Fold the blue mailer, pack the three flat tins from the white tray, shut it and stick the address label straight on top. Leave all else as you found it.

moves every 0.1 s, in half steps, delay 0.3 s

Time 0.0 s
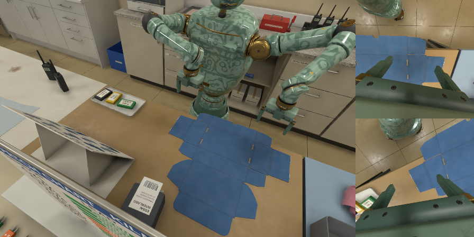C546 R521642426500600500579500438110e475578481 L614652386501600499578499438110e664562425

hold
R500492502 L500494502
R500478502e509470507 L500480502e494472503
R500462502498500500500e516448510 L502462502e493450505
R502448502e518440513 L502448502498500500500e495442507
R503448504e516446512 L500448502e497448507
R500456500e516452510 L500456500e498456502
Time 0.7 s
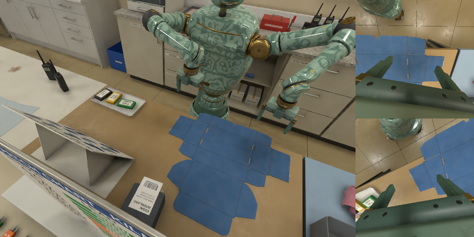C546 R521638426500600499579500438110e476572482 L614648386501600499578499438110e663556425

R498460500e513456508 L500460500e500460500
R500460500e513456508 L500458502e500460500
R500458502e513456508 L500458502e500458500
R500464500e513458506 L500464500e497460496
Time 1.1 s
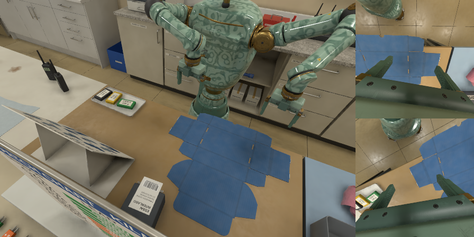C546 R521628426500600499579500438110e480562485 L614638386501600499578499437110e662546426

R498476498e513466504 L500476498e497468492
L500490500502500500500
hold
hold
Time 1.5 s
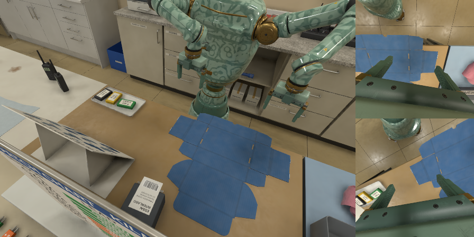C546 R521621426500600499579500438110e482553486 L614631386501600499578499437110e662538425

R500496500500500500500
L500498502
B501501501
B504505508
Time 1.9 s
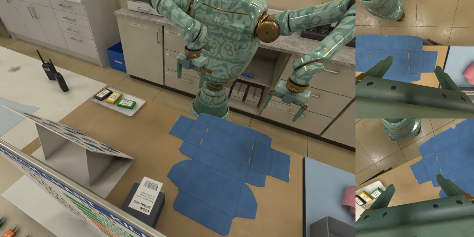C546 R521621426500600499579500438110e482553486 L614631386501600500578499437110e662538425

R500500500 B508511519
B513518530
B517525540
B521530548
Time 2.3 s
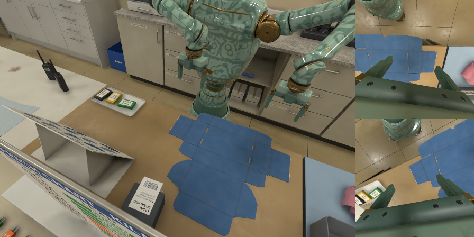C546 R524621422500600499580499440110e484553481 L617631385501600499580499439110e665538425

B523533553
B524534556
B523534555
B522532552
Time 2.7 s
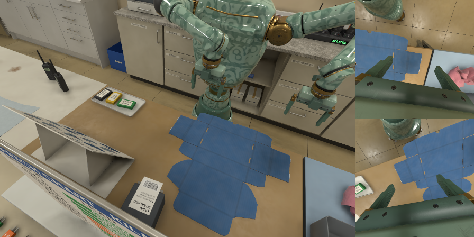C546 R543621402500600499588500452110e495553455 L641631377501600500587499451110e682538423

B520528545
B516522536
B511516526
B506508514
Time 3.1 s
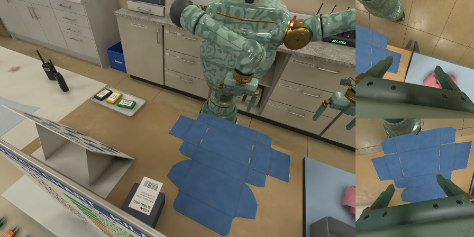C546 R567621382500600499594500466110e512553428 L668631373501600500593499464110e701538425

hold
hold
hold
hold
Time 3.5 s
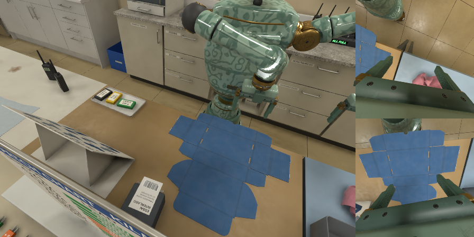C546 R576621377500600499595500470110e518553420 L676631373501600500595499469110e707538426

hold
hold
L502500498
L507502493498496502500e513518504
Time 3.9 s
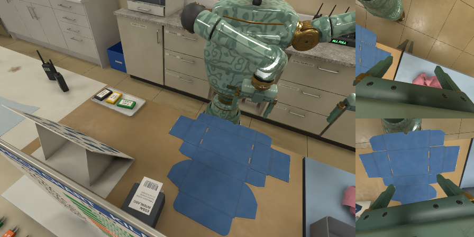C546 R575621377500600499595500470110e518553420 L676631373501600500595499469110e707538426

L515508490497494505500e524534511
L518512485497494507500e530546512
L519516481497492507500e532556509
L519524479497490509500e533570507
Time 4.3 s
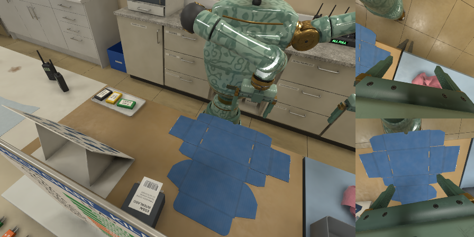C546 R575621377500600499595500470110e518553420 L678632371499600499596500471110e710542427

L517532475497490509500e533584505
L512542472499490510500e526596496
L502550469501492510500e519608493
L489558467501494510500e508616485
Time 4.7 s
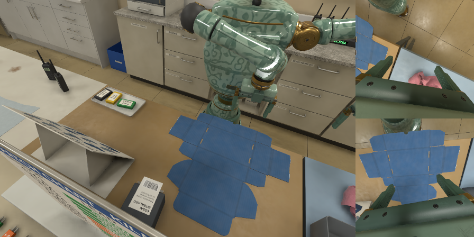C546 R575621377500600499595500470110e518553420 L682637367493600497597506477110e717556428

L471564466501496510500e492622473
L454566462503500510500e476620461
L435564459505504507500e458614452
L415560456505508505500e441606440
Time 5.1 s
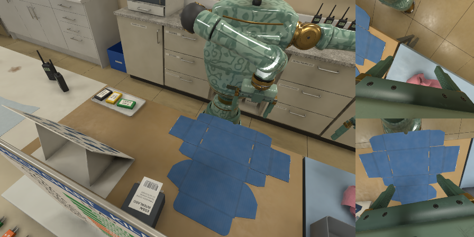C546 R575621377500600499595500470110e518553420 L680649360485599498597514482110e718580425

L400552454504512501500
L386540456504516499500
L376526458501520496500
L372512458499522494500e395550431
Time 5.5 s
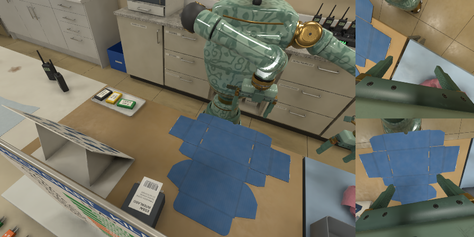C546 R575621377500600499595500470110e518552420 L663662351481598504596520478110e706603413

L373498462497522492500e392536437
L376488468495522491500e394518443
L385478473492522489500e398504451
L398472479492520487500e405498460
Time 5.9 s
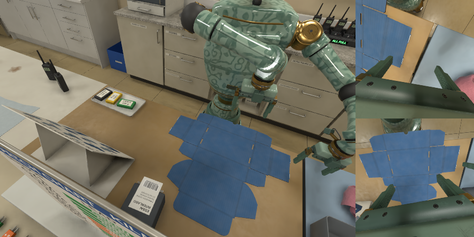C546 R575621377500600499595500470110e518553420 L637666342485599508592517464110e684614398

L409470483490518489500e416492468
L423470487491514491500e430490476
L440474491493512491500
L457478494493510493500
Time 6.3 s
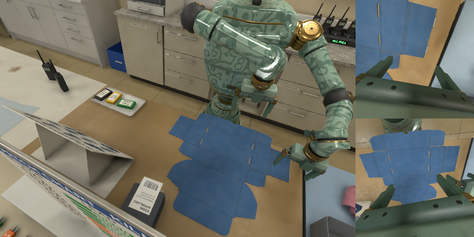C546 R575621377500600499595500470110e518553420 L615661337495600504586507450110e664614389

L473486496
L488492500498502498500
hold
hold
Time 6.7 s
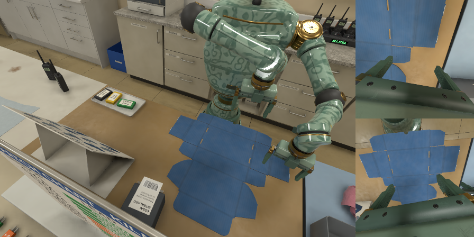C546 R575621377500600499595500470110e518553420 L605656335500600500583500444110e655611386

L502500500
hold
hold
R502500502500500498500
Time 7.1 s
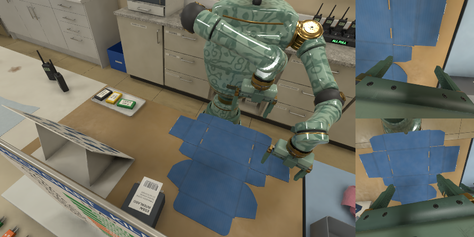C546 R575621377500600499595500470110e518553420 L604656335500600500583500444110e654611386

R507500503499502496500
R515500504501506492500e500500500
R521500503502510486500e496500501
R529500504501512482500e492502501
R535500507503514477500e488504502
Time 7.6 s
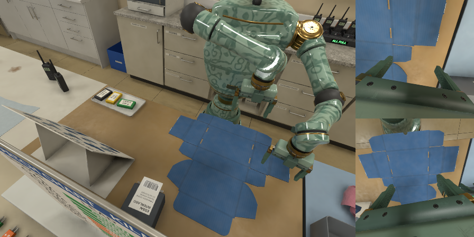C546 R576621377502600499595498469110e518553420 L604656335500600500583500444110e654611386

R542498508504518471500e486508500
R547494505505524467500e482506503
R553488504507528463500e482506503
R559482505510532458500e484506502
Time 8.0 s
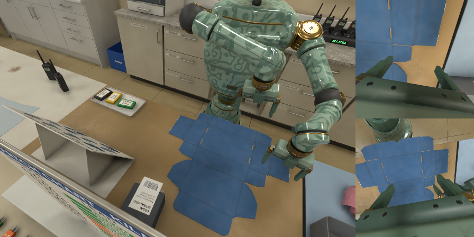C546 R583621378516599500590485460110e516554420 L604656335500600500583500444110e654611386

R563474503513536454500e482508505
R563466499517542451500e476510502
R562456493520548446500e476512502
R556446484526554444500e472514504
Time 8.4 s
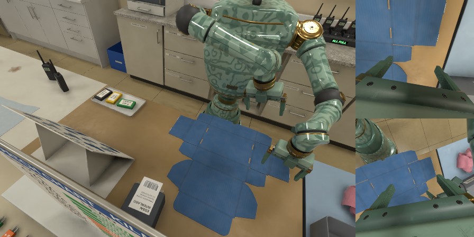C546 R594619379543590500573465441110e513555420 L605656335500600500583500444110e654611386

R549436477532558441500e476510504
R537432466535560438500e471514506
R524428456541564435500e474516504
R506428445545568433500e473514506
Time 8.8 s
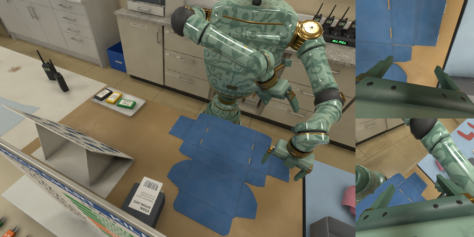C546 R607609377573568492531457415110e508556421 L604656335500600500583500444110e654611386

R484432434549570432500
R463440427552574430500
R440452422554576429500
R415470418554578431500
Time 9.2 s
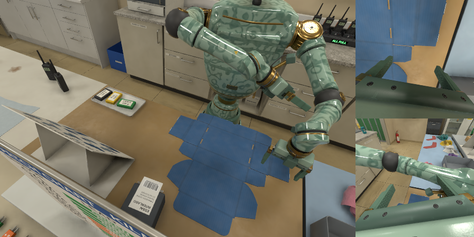C546 R611594367588536469472486405110e503559423 L604656335500600500583500444110e654611386

R391492419556582431500e467524511
R370520426559584433500e469526511
R354548441558586439500
R346576460559584449500
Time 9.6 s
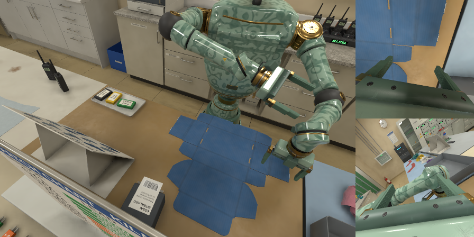C546 R597586350573514433435545439110e496563425 L604656335500600500583500444110e654611386

R350598484560578457500
R360612509563574462500e472536514
R371622531565572464500
R382626550565570462500
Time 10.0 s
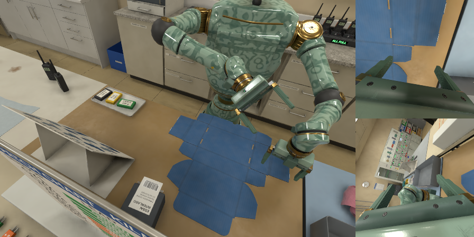C546 R567597339531527409447584506110e489569428 L604656335500600500583500444110e654611386

R391622567565574458500
R401614580564582452500
R413602584557590449500
R429584579548594452500
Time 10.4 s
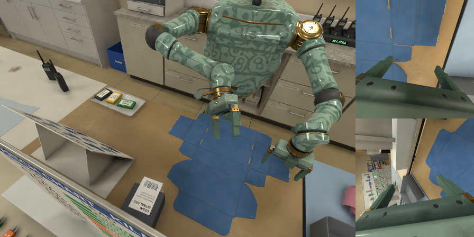C546 R540623345500563423490577563110e483576432 L604656335500600500583500444110e654611386

R442566571540592458500e484506515
R453550562533588465500e488500512
R459540553526584472500e488500512
R467532547523578476500e489500510
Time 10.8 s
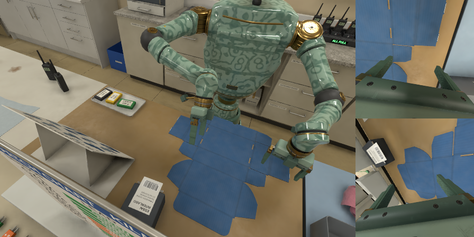C546 R523643361490590457558541571110e478580436 L604656335500600500583500444110e654611386

R472526543519570479500
R477518538518564483500
R481516533516558487500 L500498502
R484512529515550490500
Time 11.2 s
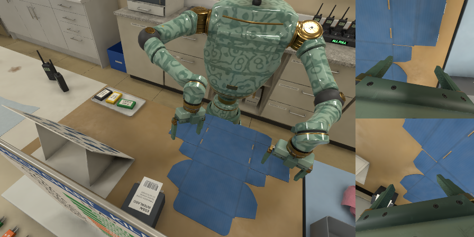C546 R515651372492598480595513529110e475580438 L604656335500600500583500444110e654612386

R487510524513544492500
R491508522511536494500
R494506517507528495500
R496502511506522497500
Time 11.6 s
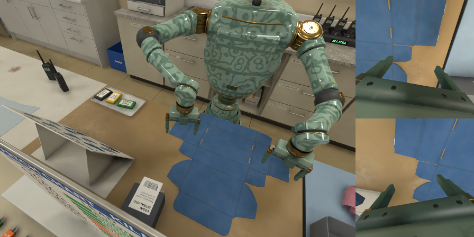C546 R511655378497600494599502489110e474580440 L604656335500600500583500444110e655612386

R497502509504514497500
R499500504
hold
R500498500500500500500
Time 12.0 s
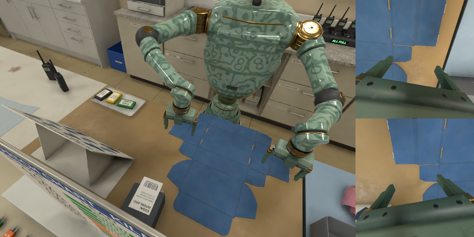C546 R510656381500600500595500470110e473580440 L604656335500600500583500444110e655612386

hold
hold
R500500502
hold
hold
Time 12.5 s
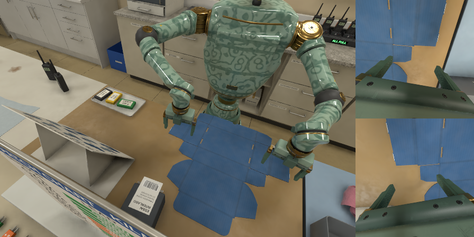C546 R510656382500600500595500469110e473580440 L604656335500600500583500444110e655612386

hold
R500514502500500500473 L500514500500500500473
R502530502500500500460 L500530500500500500460
R502538502500500500460 L500538502500500502460
R500536502500500500460 L500536502500500502460
R500534502500500500466 L502536502500500500466
R500536502500500502468 L500536500498500500468
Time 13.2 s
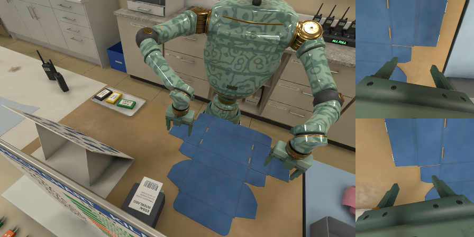C546 R510661382500600500595500469062e474583440 L604661335500600500583500444062e654614387

R500538500 L500538500
R500534500 L502536502
R500520502 L500520502500500500500
L500506500
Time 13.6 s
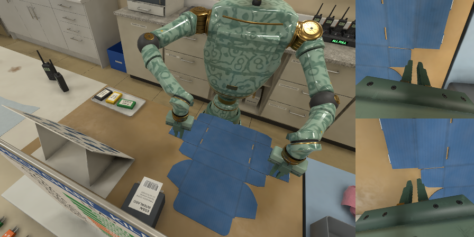C546 R510669382500600501595501469000e476588439 L605669335500600500583500444000e653617389

hold
hold
L500498502
hold
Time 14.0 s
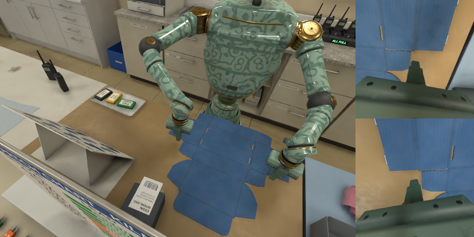C546 R510672382500600500595501469000e476589439 L605673335500600500583500444000e652618389

R500498500
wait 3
R502506498 L502510500
R503514493500498498500 L502520500
R503518493 L502522500
R502516498 L502518500
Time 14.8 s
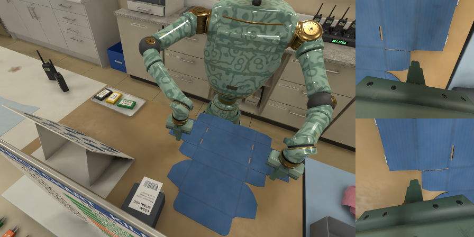C546 R510672382499600500595501469000e476589439 L605673335500600500583500444000e652618389

R502514500 L502516500
R502514500498500500500 L500514502
R500514500 L500514500
R500514502 L500514500
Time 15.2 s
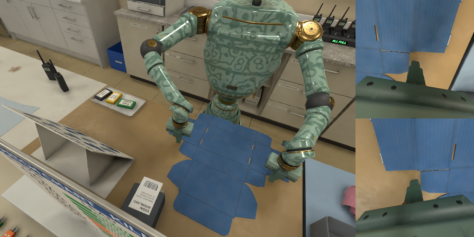C546 R510676381500600501595500469000e478592438 L605677335500600500583500444000e651620390

R500514502 L500514502
R500512500 L500512502
R500510500 L500512502
hold
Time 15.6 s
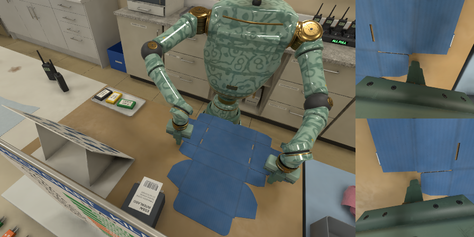C546 R510679381500600500595500469000e478594438 L605680335500600500583500444000e651620391

hold
R502508500 L500508502
R504504499 L499506504
R506502497 L497504505
R508502497 L493502505
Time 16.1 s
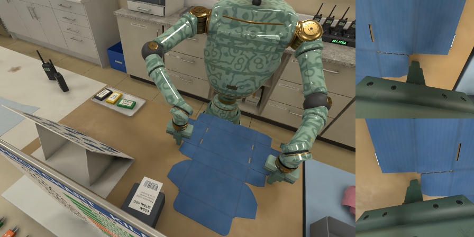C546 R510679381500600499595500469000e478594438 L605680335500600500583500444000e650620391

R511502494 L491502507
R510500497 L489502508
R508500497
R503500495 L492502503
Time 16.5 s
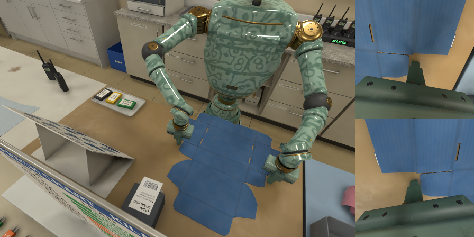C546 R511679380500600500595500469000e479594437 L605680335500600500583500444000e650621391

R498500484 L487502492
R492500473 L481502479
R491500465 L477502469
R489500465 L477502469
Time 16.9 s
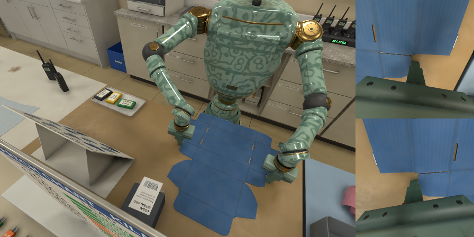C546 R512679380500600500595500469000e480594436 L604680335501600500583499444000e649620390

R495500479 L483502480
hold
hold
R503500495
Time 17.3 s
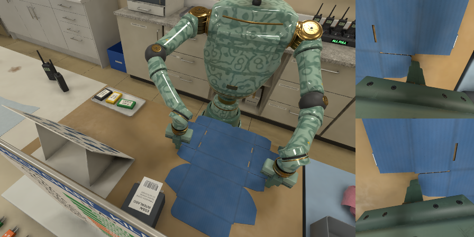C546 R509679374500600500595500469000e483595434 L601681330501600500583500444000e641616388

R503500495498500498500 L494500501498500502500
R504496497492500501500 L494496501495500505500
R506490497484500504500 L494490503487500510500
R508482499471500508500 L495482505477500520500
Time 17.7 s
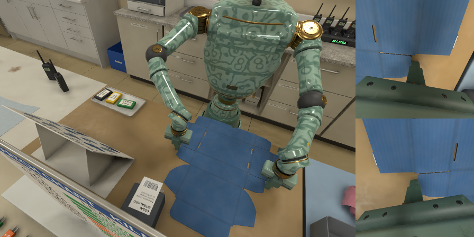C546 R509679373500600500595500469000e483595434 L601681329501600500583499444000e641616388

R510476499461502512500 L493476507467498525500
R516466496457510512500 L485466510463492526500
R523460493461518512500 L478460515467484523500
R536456485477518506500 L465458521482484515500
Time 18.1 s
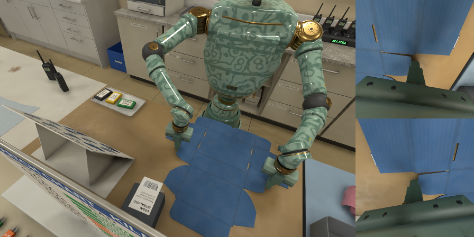C546 R509676373493598482595501468000e477592438 L601678329491598484584499445000e654622392

R549462478496512499500 L453466527499488506500
R562474470512506488500 L436478532518494499500
R576492464523500478500 L423494538532500495500
R581512460517498475500 L420508536531502502500
